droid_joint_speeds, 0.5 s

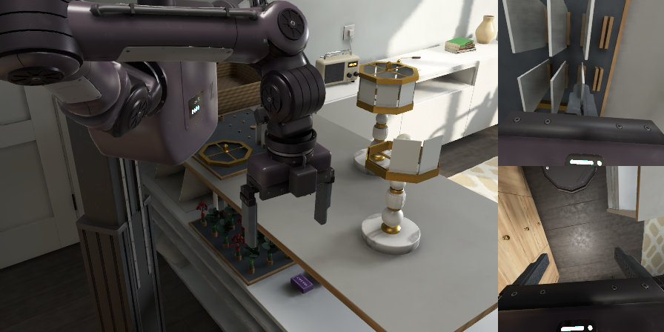R joints 159 54 -143 125 -78 33 -170, 383 -277 1161, 0 0 -100, 69 72 0, 110. L joints 24 97 -104 62 -12 34 -47, 89 745 825, 0 0 -100, 79 -62 0, 2. Torso joints 805. Base. Camera 519 -871 1594, -27 83 -48, 95 31 -1

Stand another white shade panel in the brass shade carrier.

[0.00, 0.00, 0.00, 0.00, 0.00, 0.00, 0.00, 0.00, -0.02, 0.22, 0.24, 0.23, -0.26, -0.04, -0.14, 1.00, 0.000, 0.000, 0.000, 0.000]
